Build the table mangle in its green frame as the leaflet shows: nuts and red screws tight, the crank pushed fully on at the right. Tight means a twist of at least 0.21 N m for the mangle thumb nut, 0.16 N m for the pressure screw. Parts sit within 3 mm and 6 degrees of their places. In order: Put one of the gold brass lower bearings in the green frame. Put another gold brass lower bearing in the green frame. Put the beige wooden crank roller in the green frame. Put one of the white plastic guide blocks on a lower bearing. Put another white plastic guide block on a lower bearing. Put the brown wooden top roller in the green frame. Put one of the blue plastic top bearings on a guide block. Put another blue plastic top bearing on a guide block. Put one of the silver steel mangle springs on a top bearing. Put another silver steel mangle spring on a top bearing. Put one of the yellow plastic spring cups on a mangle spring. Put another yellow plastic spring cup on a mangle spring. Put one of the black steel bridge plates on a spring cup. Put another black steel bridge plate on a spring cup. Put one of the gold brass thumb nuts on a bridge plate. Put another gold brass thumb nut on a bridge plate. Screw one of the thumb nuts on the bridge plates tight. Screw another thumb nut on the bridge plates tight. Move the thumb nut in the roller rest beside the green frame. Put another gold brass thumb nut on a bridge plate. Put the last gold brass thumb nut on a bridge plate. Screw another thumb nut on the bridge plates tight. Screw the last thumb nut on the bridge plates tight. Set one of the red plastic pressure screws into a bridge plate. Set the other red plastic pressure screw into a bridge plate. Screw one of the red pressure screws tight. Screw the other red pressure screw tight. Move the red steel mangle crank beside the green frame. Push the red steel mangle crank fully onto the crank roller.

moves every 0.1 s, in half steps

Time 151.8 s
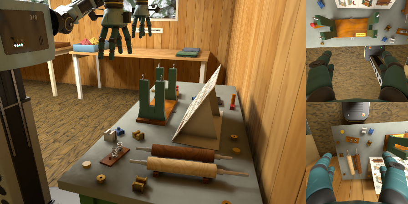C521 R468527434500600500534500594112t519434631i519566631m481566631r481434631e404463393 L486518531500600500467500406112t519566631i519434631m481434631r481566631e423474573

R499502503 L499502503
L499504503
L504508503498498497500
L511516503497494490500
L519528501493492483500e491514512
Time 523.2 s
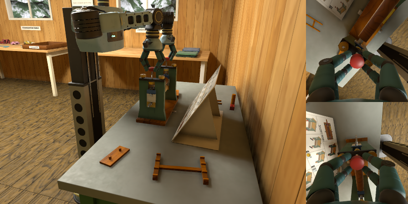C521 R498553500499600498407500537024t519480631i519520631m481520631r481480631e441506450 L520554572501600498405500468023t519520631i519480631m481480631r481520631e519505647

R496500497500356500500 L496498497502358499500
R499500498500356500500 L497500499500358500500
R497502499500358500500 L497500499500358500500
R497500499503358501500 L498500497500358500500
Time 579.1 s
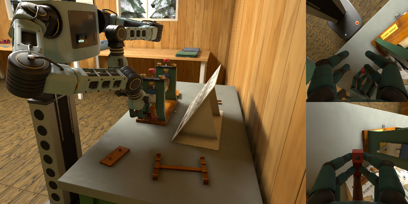C521 R487593463516579559539440569017t518485630i519518631m481512629r481490629e420534385 L460569486500600500587500550036t519526631i519474631m481474631r481525631e500516551

R499502494573570544500
R500502496575564547500
R498504497575558552500
R498502497577552555500
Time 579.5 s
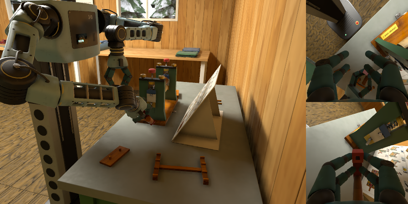C521 R487593463523554581576438520017t518485630i519518631m481512629r481490629e411538384 L460569486500600500587500550036t519526631i519474631m481474631r481525631e500516551

R499504498577544560500
R500504500579538563500
R499506503580530565500
R500508504578522564500
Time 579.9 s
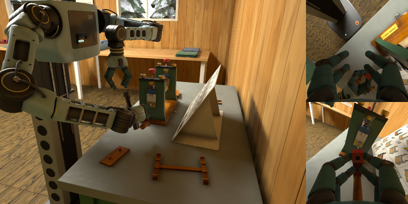C521 R487593463527523593594471480017t518485630i519518631m481512629r481490629e407546389 L460569486500600500587500550036t519526631i519474631m481474631r481525631e500516551

R501512511564514553500
R504520519547508538500
R508536535526504522500
R510546547
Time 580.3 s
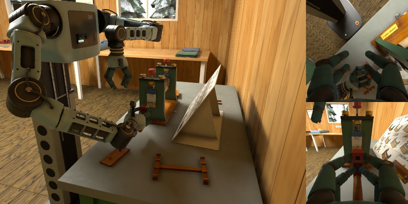C521 R488596466529504596596499471017t518485630i519518631m481512629r481490629e409553396 L460569486500600500587500550036t519526631i519474631m481474631r481525631e500516551

R508538539504500503500
R504522523
hold
hold
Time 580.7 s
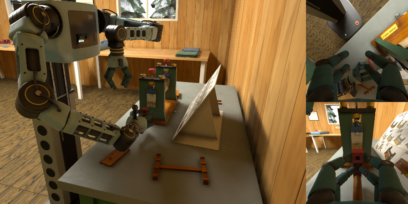C521 R489600470529503596596500471017t518485630i519518631m481513629r481490629e412556401 L460569486500600500587500550036t519526631i519474631m481474631r481525631e500516551

Rt500526487m500465473r500533475
hold
R502502512496502493500
R510502534493502483500
R515502551490502478500
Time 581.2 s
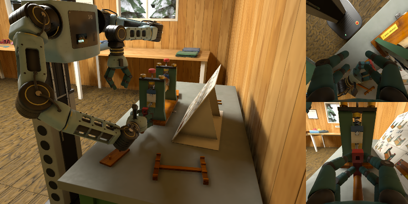C521 R490600472530503595595496470017t518485630i519518631m481513629r481490629e412557402 L460569486500600500587500550036t519526631i519474631m481474631r481525631e500516551

R517502559492502482500i500461476m500465474
R514502554493502488500
R510502542
R507500528
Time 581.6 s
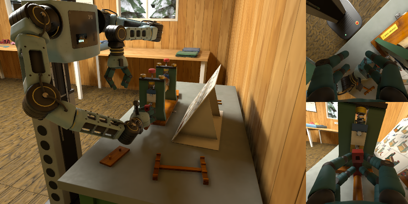C521 R492601481531505595594487470017t518485630i519518631m481513629r481490629e414559405 L460569486500600500587500550036t519526631i519474631m481474631r481525631e500516551

hold
hold
R499502503t501525488i500461477
hold
hold
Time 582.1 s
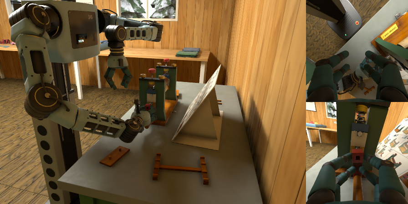C521 R493601483531505595594486470017t519485631i519518631m481513629r481489629e415559406 L460569486500600500587500550036t519526631i519474631m481474631r481525631e500516551

Rt500525488
hold
R498500505501500502500i500462477
R500500512502500503500
R503500517503500510500
R501500518505500518500
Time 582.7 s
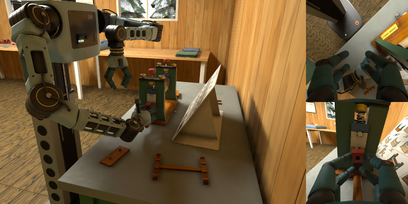C521 R493601485531505595595490470017t519485631i519518631m481513629r481489629e415560407 L460569486500600500587500550036t519526631i519474631m481474631r481525631e500516551

R500498516506500519500
R501498513503500514500
R502498515
R503498517
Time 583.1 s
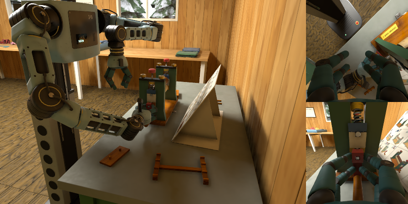C521 R494600487530505595595498470017t519485631i519518631m481513629r481490629e417560407 L460569486500600500587500550036t519526631i519474631m481474631r481525631e500516551

R502500515
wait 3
Rt500519492i500470485m500472482r500526483
Rt500507498i500489497m500489496r500510496
R498498501t500499500i500501500m500501500r500499500
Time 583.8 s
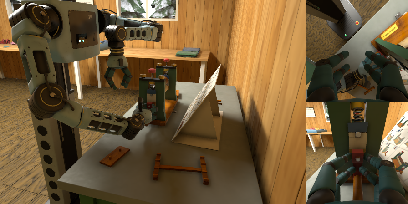C521 R494600488530505595595498470018t519485631i519519631m481513629r481489629e417560408 L460569486500600500587500550036t519526631i519474631m481474631r481525631e500516551

Rt500497500i500503500m500503500r500497500
Rt500495499i500505499m500506500r500494500
Rt500489500i500509499m500512501r500486501
Rm500511501r500487502
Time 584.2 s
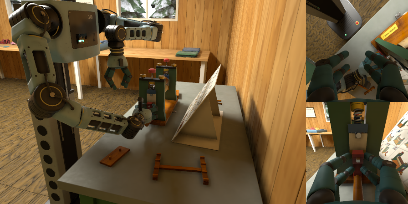C521 R494600489530505595595498470029t519479630i519524631m481518630r481484629e417560408 L460569486500600500587500550036t519526631i519474631m481474631r481525631e500516551

Rt500494501i500504500m500509501r500489502
Rt500498500m500505501
Ri500499500
Ri500499500
Rm500501500r500499500
